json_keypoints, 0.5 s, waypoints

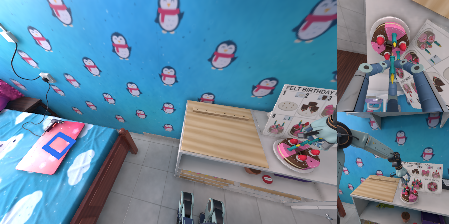R 399 -338 174, 14 -40 -90, 96 -16 22, 8, tips 0 -13 146, 10 5 146, -10 6 145. Base. Camera 58 226 615, 63 14 -77, 21 -98 0
{"arm": {"points": [381.8, -289.4, 282.1, 385.7, -335.6, 170.6, 412.5, -340.0, 176.8], "thumb": [0.0, -12.9, 145.6], "index": [9.9, 5.4, 145.8], "middle": [-10.2, 5.6, 145.1]}, "base": [0.0, 0.0, 0.000]}

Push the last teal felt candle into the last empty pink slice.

{"arm": {"points": [351.8, -343.2, 224.1, 350.4, -392.0, 114.0, 369.0, -398.1, 118.3], "thumb": [0.0, -5.8, 142.2], "index": [0.9, -1.1, 140.1], "middle": [-3.4, 1.7, 141.7]}, "base": [0.0, 0.1, 0.000]}
